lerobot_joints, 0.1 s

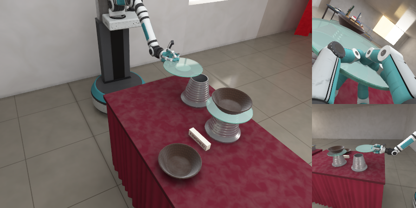R joints -4 64 72 0 -55 109, 955 67 230, 98 7 16, 12 -94 -32, 9, tips 0 -13 142, 4 -3 138, 8 6 141, -10 10 142, -14 0 142. Torso joints 625. Base. Camera 2064 -670 945, -68 38 -63, 45 89 5
{"j1.pos": -4.1, "j2.pos": 63.8, "j3.pos": 71.5, "j4.pos": -0.2, "j5.pos": -55.1, "j6.pos": 109.0, "grip.pos": 6, "thumb_x.pos": 0.0, "thumb_y.pos": -13.4, "thumb_z.pos": 142.3, "index_x.pos": 3.9, "index_y.pos": -3.3, "index_z.pos": 137.9, "middle_x.pos": 7.9, "middle_y.pos": 6.3, "middle_z.pos": 140.8, "ring_x.pos": -9.9, "ring_y.pos": 9.8, "ring_z.pos": 142.3, "little_x.pos": -14.1, "little_y.pos": -0.3, "little_z.pos": 142.1, "t1.pos": 624.8, "forward.pos": 0.0, "left.pos": 0.0, "turn_left.pos": 0.0}

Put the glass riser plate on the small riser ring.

{"j1.pos": -4.0, "j2.pos": 64.2, "j3.pos": 71.3, "j4.pos": -0.2, "j5.pos": -56.5, "j6.pos": 109.1, "grip.pos": 8, "thumb_x.pos": 0.0, "thumb_y.pos": 7.2, "thumb_z.pos": 126.7, "index_x.pos": -16.7, "index_y.pos": 4.8, "index_z.pos": 118.9, "middle_x.pos": -11.0, "middle_y.pos": -14.5, "middle_z.pos": 117.0, "ring_x.pos": 10.5, "ring_y.pos": -14.9, "ring_z.pos": 115.5, "little_x.pos": 17.0, "little_y.pos": 5.1, "little_z.pos": 116.2, "t1.pos": 625.1, "forward.pos": 24.9, "left.pos": 14.9, "turn_left.pos": 0.0}
